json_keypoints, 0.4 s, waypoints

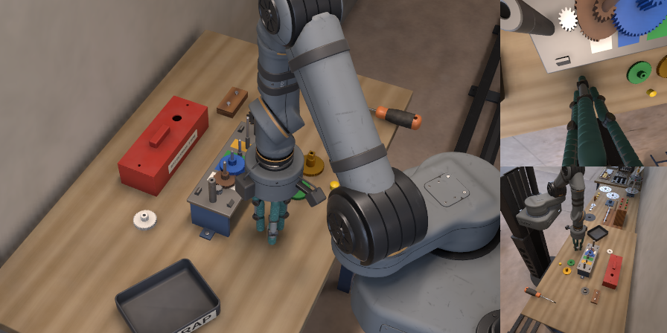R 358 -28 26, 0 0 -100, 50 -87 0, 27. Base. Camera 70 694 1059, 28 -61 -74, -91 -42 0
{"arm": {"points": [358.0, -28.3, 145.8, 346.8, -7.6, 25.8, 370.1, -48.5, 25.8]}, "base": [0.0, 0.0, 0.000]}

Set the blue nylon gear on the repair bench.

{"arm": {"points": [377.6, -39.6, 217.5, 367.3, -20.4, 97.5, 389.0, -58.7, 97.5]}}
